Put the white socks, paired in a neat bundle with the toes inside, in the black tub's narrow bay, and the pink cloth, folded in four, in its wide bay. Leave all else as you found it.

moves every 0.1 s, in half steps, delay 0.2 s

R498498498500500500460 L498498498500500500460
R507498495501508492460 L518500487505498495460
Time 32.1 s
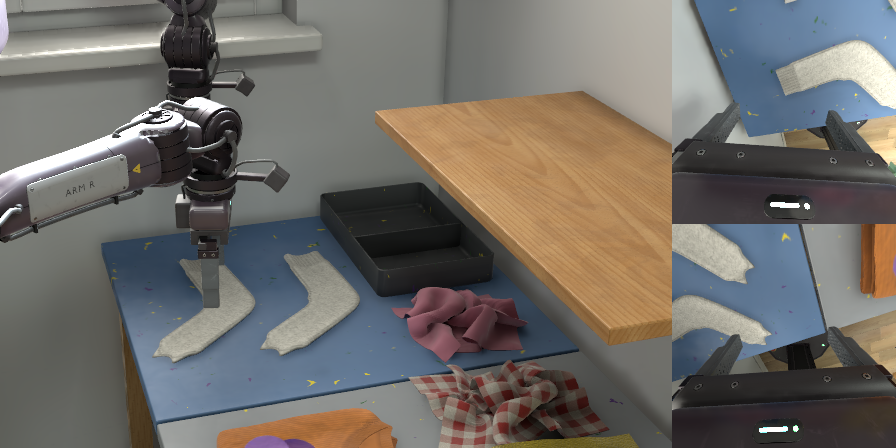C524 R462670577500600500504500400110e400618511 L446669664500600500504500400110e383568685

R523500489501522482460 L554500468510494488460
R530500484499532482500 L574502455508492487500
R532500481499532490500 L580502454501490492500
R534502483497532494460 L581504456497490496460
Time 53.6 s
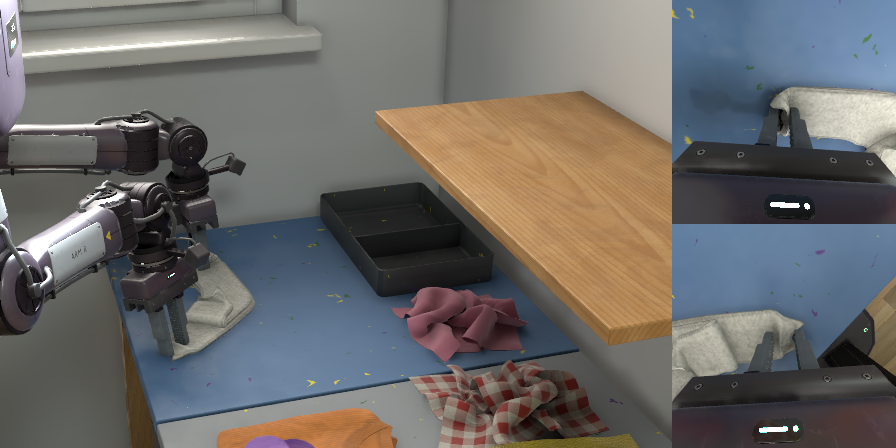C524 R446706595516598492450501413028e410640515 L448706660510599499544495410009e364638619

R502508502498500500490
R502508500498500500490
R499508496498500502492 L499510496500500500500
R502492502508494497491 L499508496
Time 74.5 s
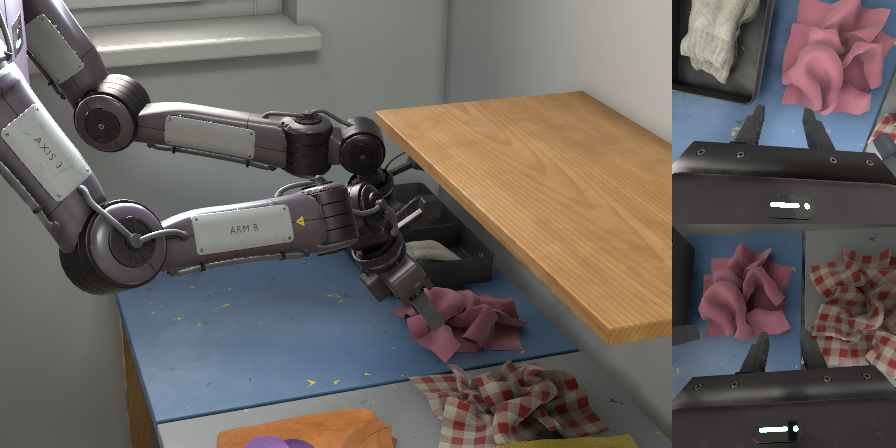C524 R536688588550583524540502408038e442627516 L525690624524597508542497409045e422629630

hold
R500500500500500500492 L498500500500500498496
R509516505 L502516502
R518532510500498500500 L507532505500500500500
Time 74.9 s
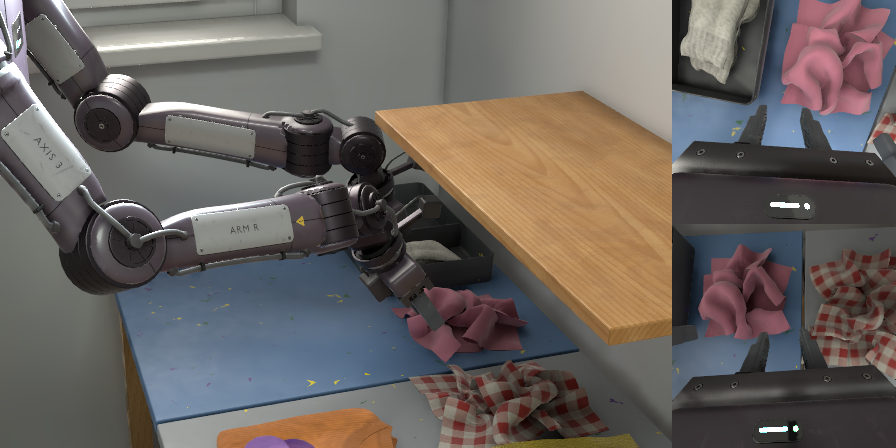C524 R536688588550583524540502408038e442627516 L525690624524597508542497409038e422629630

R522542513 L509536505
R524542515 L509536505500502500500
R522540513 L507536505
R520538511502498500500 L505534505
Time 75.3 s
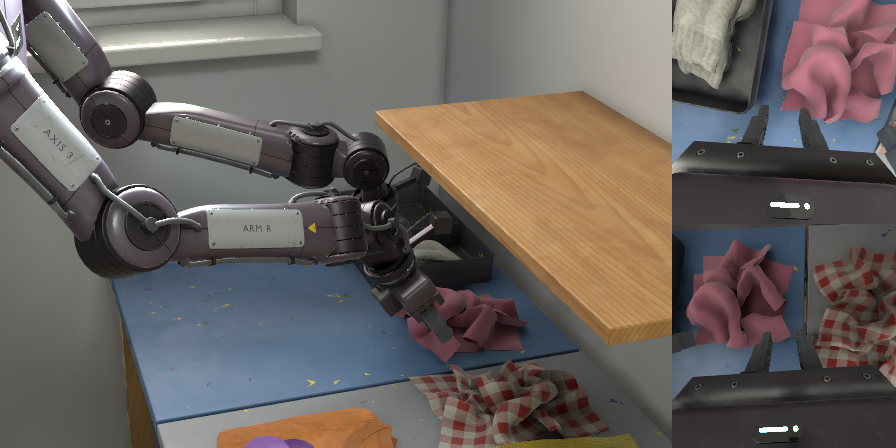C524 R541696590550583525541503409030e445625521 L527697625524597508542497409038e424627629

R511536505 L502534502
R500532500500500498490 L498532500500500500487
R496518499 L496520501
R493510495498500500490 L494510501500500500475
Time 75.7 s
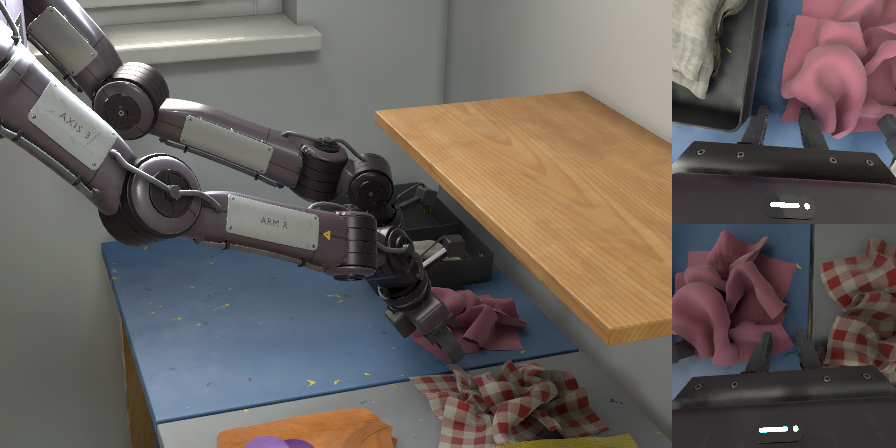C524 R545705592550583526541503409023e450620532 L528706626524597508542497409038e429624628

R493510495498500502500
R497510492498500502495 L494508501500500502462
R495510493498500502495
R495512493 L494510503
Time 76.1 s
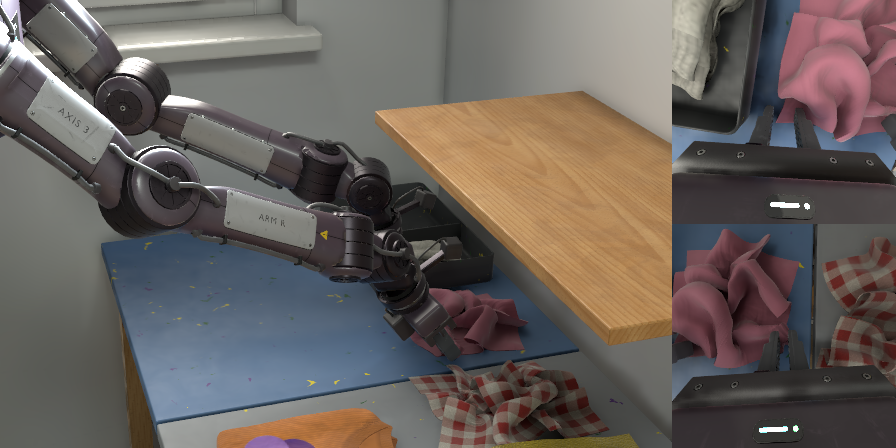C524 R545705593551582526542503409004e450619534 L529706626525597508541497409019e430622628

hold
hold
hold
R495506493 L492506503
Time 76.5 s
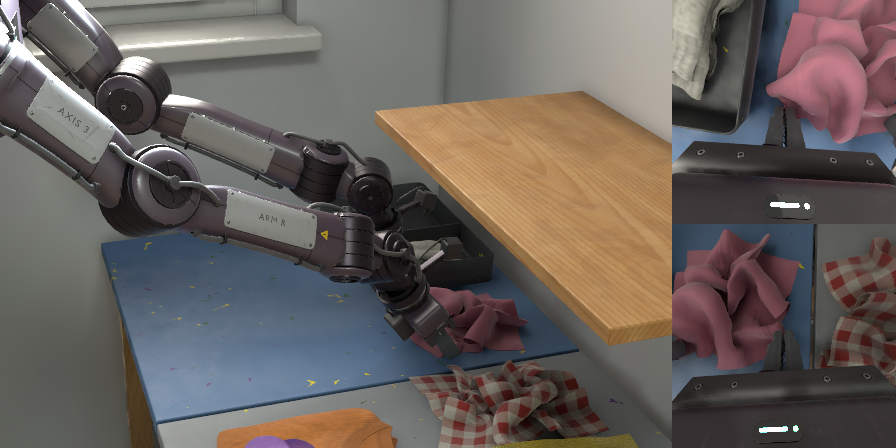C524 R545705593551582526542503409002e450619534 L529706626525597508542497409002e431622628

R488482490 L486480500
R482452486498502502500 L479450497
R480434489e488516445 L481434491
R483454492 L483456494
hold
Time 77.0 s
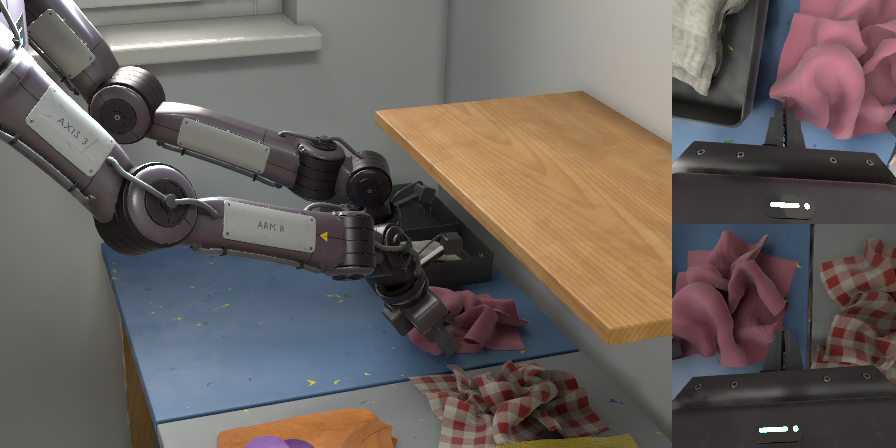C524 R544701591550583525541503409002e448623527 L527702626524597508542497409002e425626629

hold
hold
hold
hold
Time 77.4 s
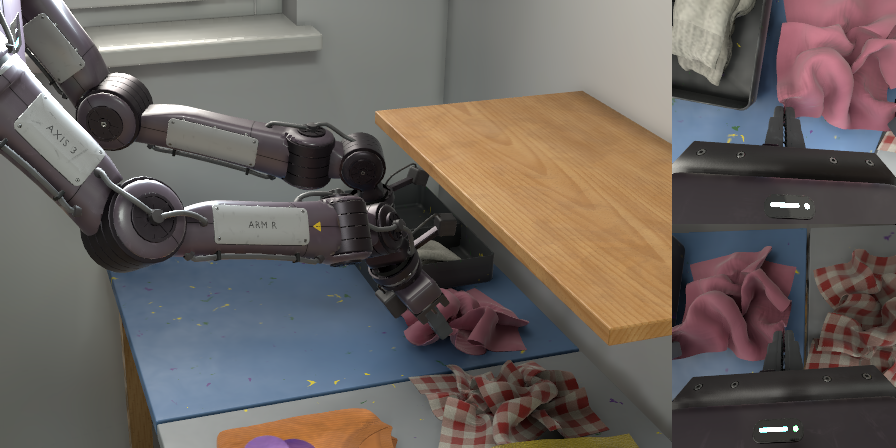C524 R542696590550583525541503409002e447623523 L525696625524597508542498409002e423628629

R494494499 L494496499
L494496501
hold
L498498500
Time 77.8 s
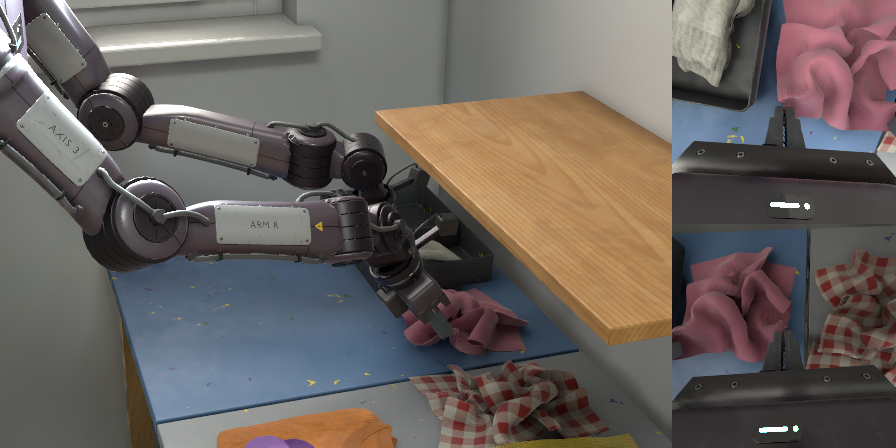C524 R542695591550583525541503409002e447624523 L525696625524597508542497409002e423628629

hold
hold
R479476497502502500500 L489474506502504498500
R451440495504506501500 L472436514503510494500
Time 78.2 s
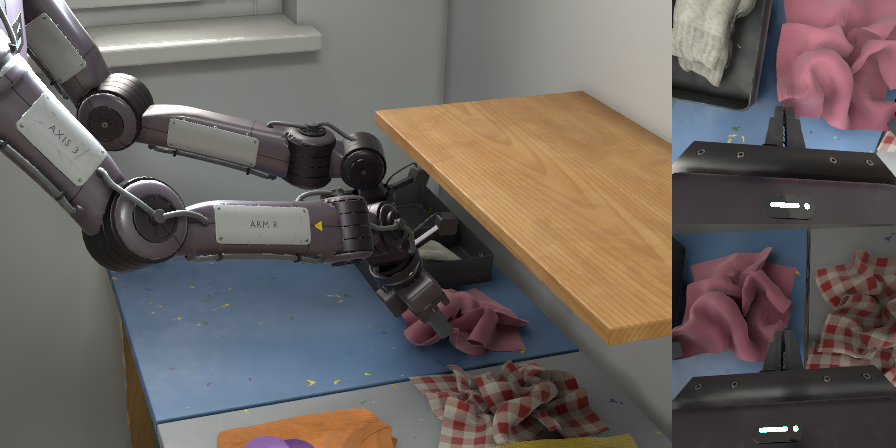C524 R542696590550583525541503409002e447624523 L525696625524597508542497409002e423628629

R432418491505510503500 L460412520503512492500
R430414492506512503500 L458406520503512492500
R432416493507510505500 L461406522505512493500
R435418495505510505500 L463410523505514493500
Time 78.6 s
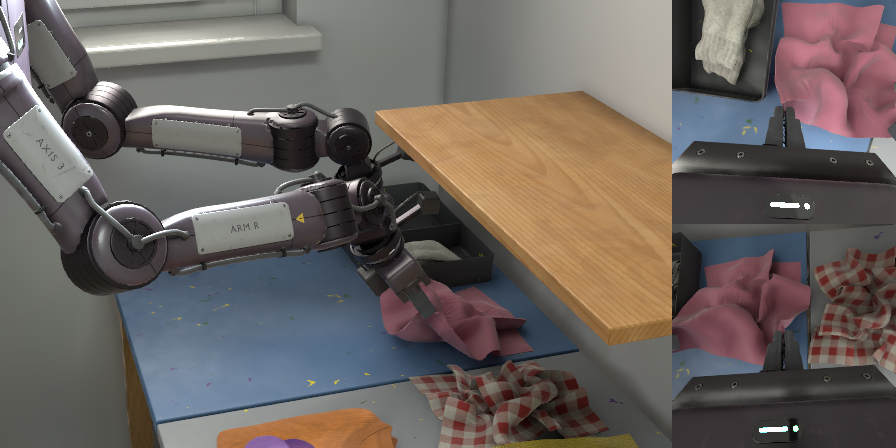C524 R533685590550583525537506407002e440628515 L521685627528596508536497407002e414633633

R433420495505512505500 L457416524505514491500
R425424496506512503500 L441424524504512487500
R415432498506510503500 L426436522506512485500
R407444501505510505500 L414450522508512483500
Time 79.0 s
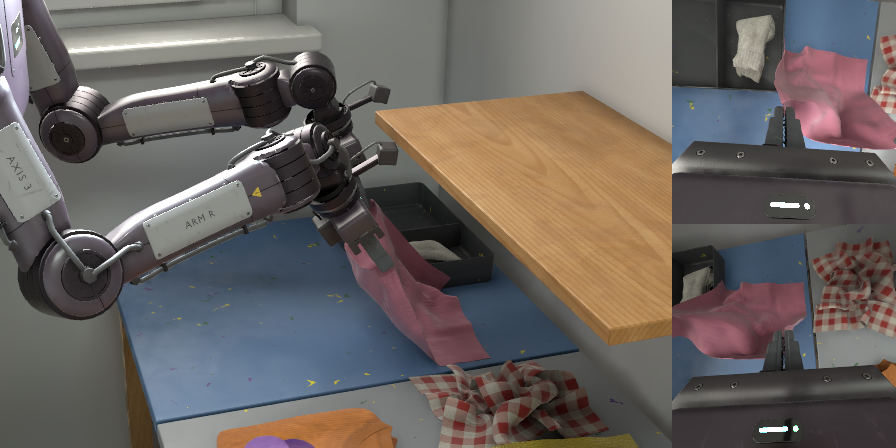C524 R518667588549583525529511405002e429634513 L512665633535593508526498404002e405637639

R402454506507512505500 L408460523506512487500
R400464508506512503500 L409466525507512493500
R398468508505510503500 L410470523508512497500
R398468508505510505500 L410470521507512495500e411496470
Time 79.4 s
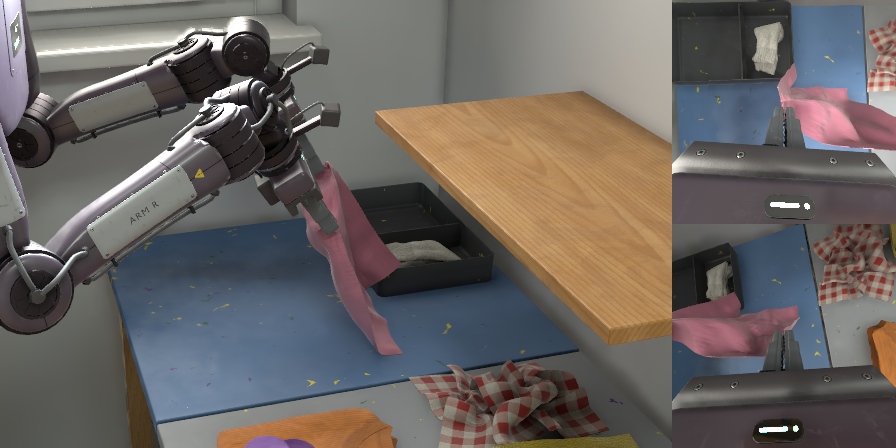C524 R498653589549583525521517404002e415639516 L494653638547588508517500401002e385640642

R398468508507510505500e470502490 L408470521505510495500e410490452
R398468508507510505500 L406470521506510499500e419484441
R426476504505508503500 L432478516506508501500e449486453
R468490501 L471492508e481494480
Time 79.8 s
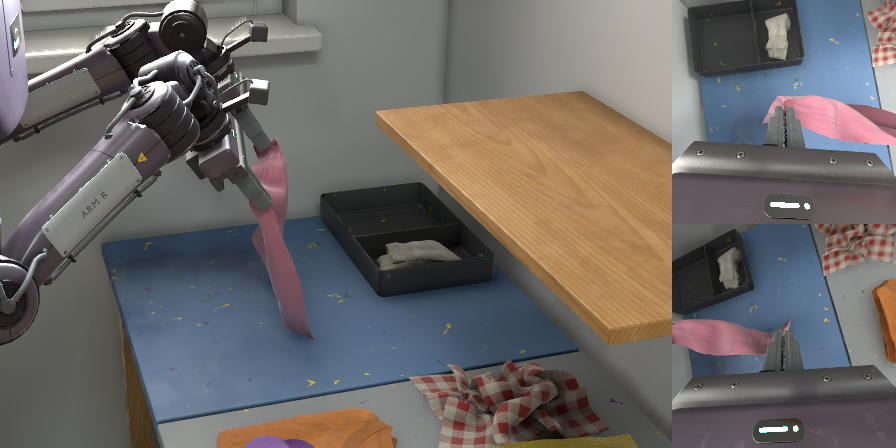C524 R476646591549584525513522403002e407640512 L474646644551586508508504400002e365639636

R496498501
hold
hold
hold
